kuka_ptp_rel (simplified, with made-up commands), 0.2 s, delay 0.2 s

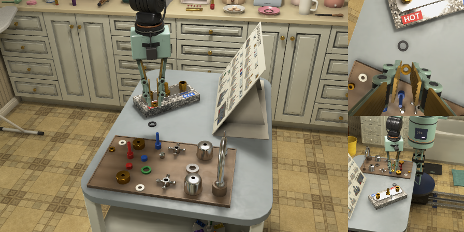R joints 10 51 94 -1 36 -28, 852 -143 131, -2 0 -100, 32 -95 0, 19. Torso joints 290. Base. Camera -140 -466 765, 80 21 -56, 23 -97 -3

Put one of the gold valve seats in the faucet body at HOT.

PTP_REL {A1 -1.56, A2 2.62, A3 -7.03, A4 0.08, A5 4.62, A6 -2.25}
GRIP(0.3)
